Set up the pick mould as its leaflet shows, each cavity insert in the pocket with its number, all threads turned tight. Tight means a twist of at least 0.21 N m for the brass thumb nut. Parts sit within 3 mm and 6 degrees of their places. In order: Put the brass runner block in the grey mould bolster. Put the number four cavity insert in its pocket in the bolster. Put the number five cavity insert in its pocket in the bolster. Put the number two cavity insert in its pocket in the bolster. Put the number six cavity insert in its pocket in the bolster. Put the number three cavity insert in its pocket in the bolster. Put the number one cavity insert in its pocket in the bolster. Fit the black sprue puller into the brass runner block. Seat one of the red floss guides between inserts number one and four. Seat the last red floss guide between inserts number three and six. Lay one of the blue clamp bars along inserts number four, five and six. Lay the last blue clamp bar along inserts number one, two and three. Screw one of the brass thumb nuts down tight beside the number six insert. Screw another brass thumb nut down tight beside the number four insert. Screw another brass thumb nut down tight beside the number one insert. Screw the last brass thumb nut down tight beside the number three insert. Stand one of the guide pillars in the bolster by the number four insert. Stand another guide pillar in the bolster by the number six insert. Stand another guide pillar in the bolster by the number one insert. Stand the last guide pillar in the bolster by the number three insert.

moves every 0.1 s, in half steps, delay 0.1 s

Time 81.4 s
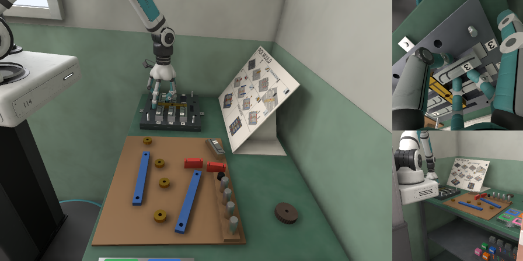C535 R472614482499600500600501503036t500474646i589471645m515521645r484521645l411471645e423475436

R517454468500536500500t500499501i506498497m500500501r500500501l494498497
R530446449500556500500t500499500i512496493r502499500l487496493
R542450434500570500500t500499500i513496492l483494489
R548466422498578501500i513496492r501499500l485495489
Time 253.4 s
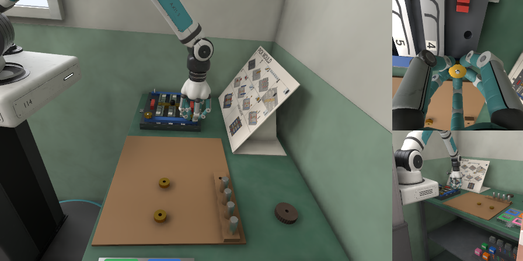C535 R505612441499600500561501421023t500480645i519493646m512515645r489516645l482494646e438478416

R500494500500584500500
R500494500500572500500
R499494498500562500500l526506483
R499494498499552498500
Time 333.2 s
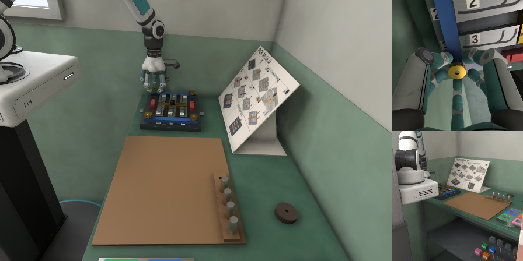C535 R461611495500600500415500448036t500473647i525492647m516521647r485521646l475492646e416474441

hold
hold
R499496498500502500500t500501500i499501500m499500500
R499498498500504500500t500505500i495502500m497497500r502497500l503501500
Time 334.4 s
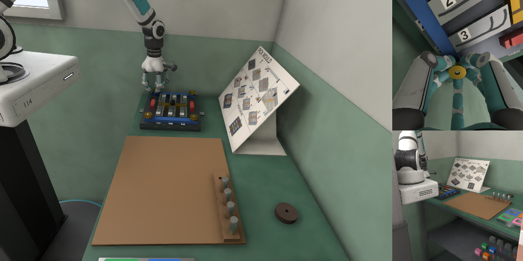C535 R461611495499600500400499493025t500480647i519494646m512516646r488517646l480494646e416474441

R499496498499606498500t500510495i487505493m492489493r507487493l511503494
R499496498499606498500t500511494i486505492m492488492r508486492l512504493
R499496498500604500500i485505491m491487492r508486491l513504493
R499496498500604500500
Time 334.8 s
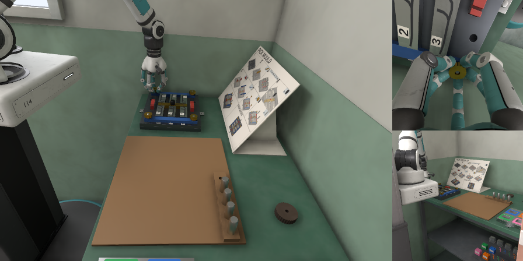C535 R461611495500600500424500565024t500480646i519494646m512516646r488517646l480494645e416474441

R499496498500604500500
R499496498500604500500t500511494i484505491m491487491r508485491
R499496498500604500500t500512494l514505493
R499496498500606500500
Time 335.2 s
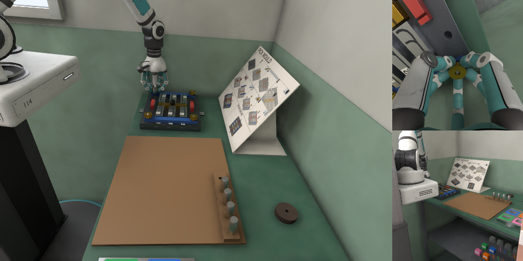C535 R461611495499600500492500600024t500481646i519494646m512516646r489517646l480494645e416474441

R499496498500606500500
R500496497499604498500
R500496497499604498500
R499496498500604500500
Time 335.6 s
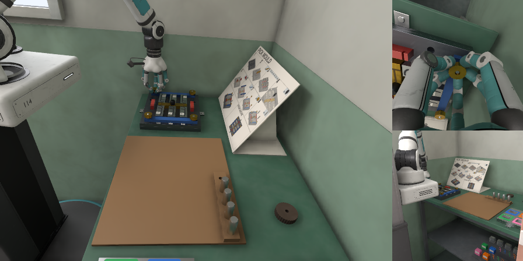C535 R461612495500600500565500576024t500480646i519494646m512516646r489517646l481494645e416474441

R499496496500600500500t500511494i485506491m491488492r507486492l512504493
R499496496500586500500
R498496497500564500500
R498496497500532500500
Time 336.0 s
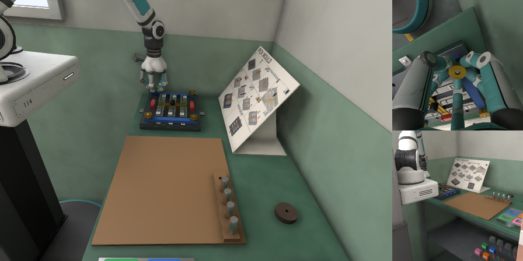C535 R461612495500600500599500513024t500480646i519494646m512516645r489517646l481493645e416474441

R498496497500510500500
hold
hold
R499496496500496500500t500508496i489503495m494492495r505490495l508503496
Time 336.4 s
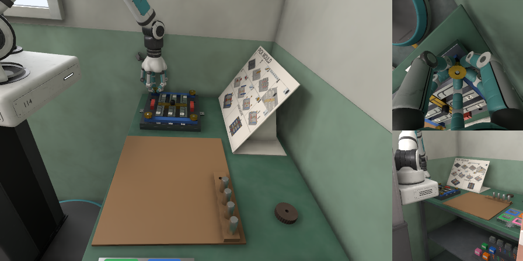C535 R461612495500600500600500498024t500480646i519494646m512516645r489517646l481493645e416474441

Rt500502499i497501499m498498499r501498499l502501499
R498496497500492500500t500499500i501500500m500501500r500501500l499500500
R498496497500484500500m500501500r500501500
R498498497500464500500t500499500m501500500r500501500l499500500
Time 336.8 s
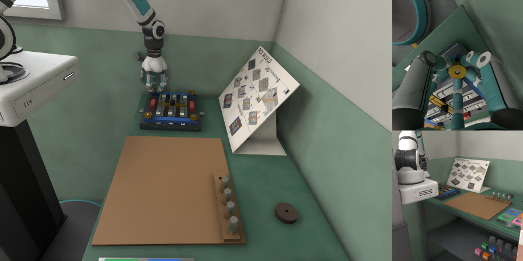C535 R461611495499600500600501501026t500479647i520494647m512517646r488518646l480493646e416474441

R498498497500442500500i500500499m501500499r499501499
R499498498500420500500t500497499i502499499m502502499r498503499l497499499
R499498498500404500500t500497499i503498499m502502499r498502500l498499500
R499498498502396499500l499500500
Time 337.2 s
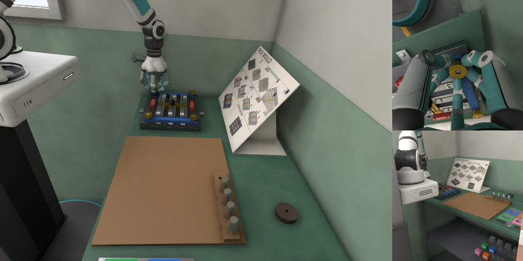C535 R461611495499600500591501541030t500477647i522494646m513519646r487519645l479493645e416474441

R499498498502394499500
R496498498500396500500t500499501i501499501m501501501r499501501l499500501
R496498498500396500500l498500501
R499498498500396500500
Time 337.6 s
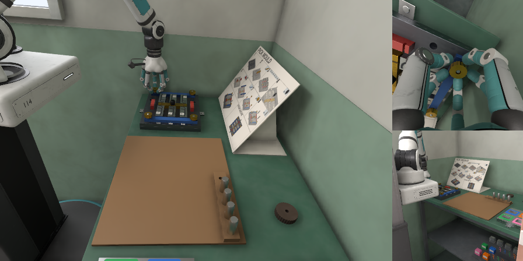C535 R461611495500600500536500593035t500475646i525492646m515520645r486520646l477492646e416474441

R499498498500396500500
R499498498500396500500
R499498498502396499500
R499498498502396499500
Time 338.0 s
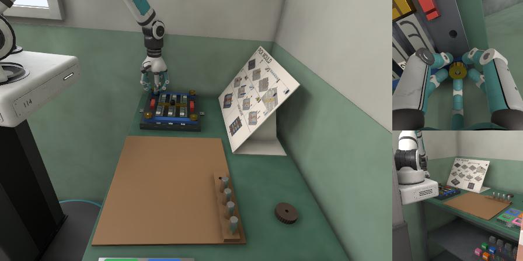C535 R461611495499600500460500592036t500474647i525492647m515521646r485521646l476492646e416474441

R497496500500396500500
R497496500500396500500
R498498497500394500500
R498498497500394500500
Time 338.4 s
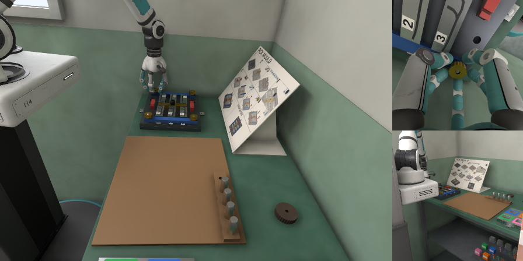C535 R461611495499600500407500537036t500474647i525492647m515521646r485521646l476492646e416474441

R499498498502396499500
R499498498502402499500
R499498498500416500500
R499498498500436500500
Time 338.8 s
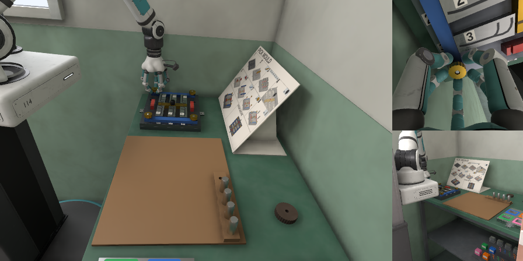C535 R461611495500600500408500461036t500474647i525492647m515521646r485521646l476492646e416474441

R499498498500466500500
hold
hold
R497498500t500501500
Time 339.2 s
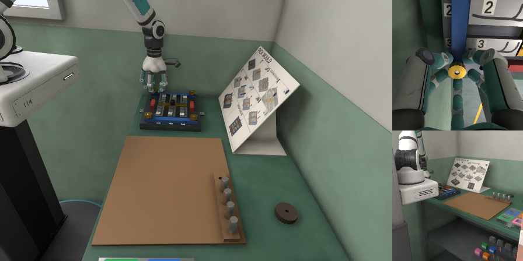C535 R461611495500600500423500436036t500474647i525492647m515521646r485521646l476492646e416474441

R497498500500504500500t500505500i496501500m498497500r502497500l503501500
R497498500500508500500t500505500i495502500r502496500l504501500
R499498498502516499500t500505500m497497500r502496500l504501500
R498498497502534499500i496501500m497497500r502497500l504501500
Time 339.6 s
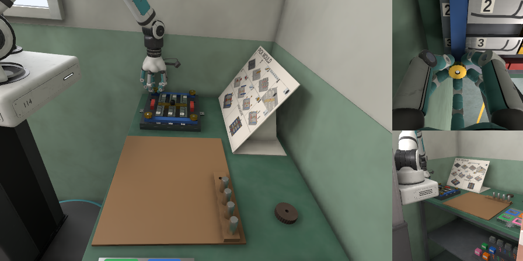C535 R461611495500600500421500439029t500478647i522493647m514519646r487518647l478493646e416474441

R498498497500556500500t500504497i495502497m497496497r503495497l505502497
R498498497500580500500t500510495i487505493m493490494r508489493l512504493
R499498498500596500500t500512493i486506491m492489492r509487491l514504491
R499496498500604500500t500512494i485506491m491488492r509487491l515505491
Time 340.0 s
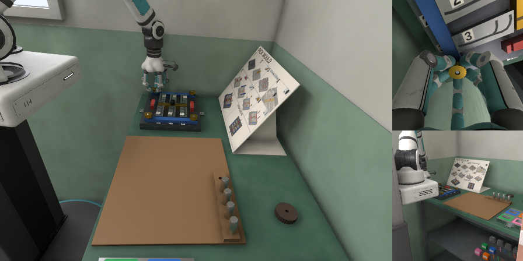C535 R461612495500600500401500483025t500480646i519493646m512517645r488517646l480494645e416474441

R498496497500604500500t500513493i483507490m490486491r510485490l517505491
R496496498500604500500t500513493i482507489m490485490r510483489l518505490
R497496500500604500500
R499496498500604500500
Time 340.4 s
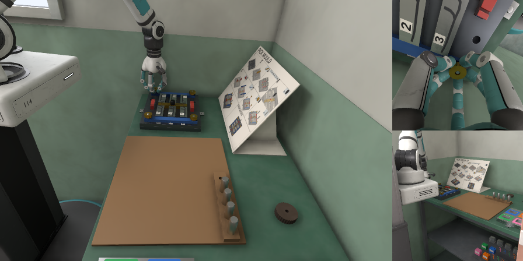C535 R461612495500600500418500557024t500481646i519493645m512516645r489517646l481494645e416474441

R499496498500606500500
R499496498500606500500
R499496498500604500500
R499496498500604500500
